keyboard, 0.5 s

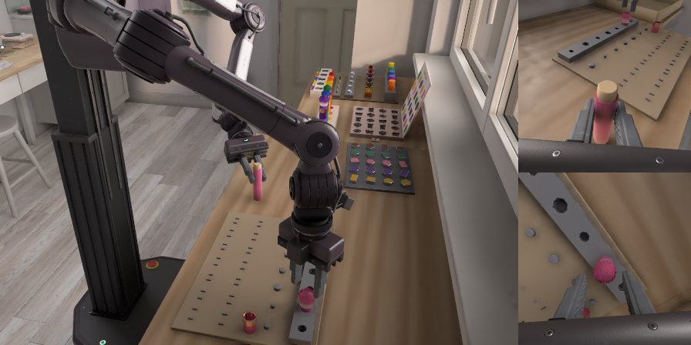R 87 608 653, 0 100 0, 72 0 -69, 42. L -6 623 1065, 33 42 -85, -93 0 -36, 22. Base. Camera 692, 0 50 87, 100 0 0

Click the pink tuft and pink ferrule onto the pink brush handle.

R> f12 L> x21
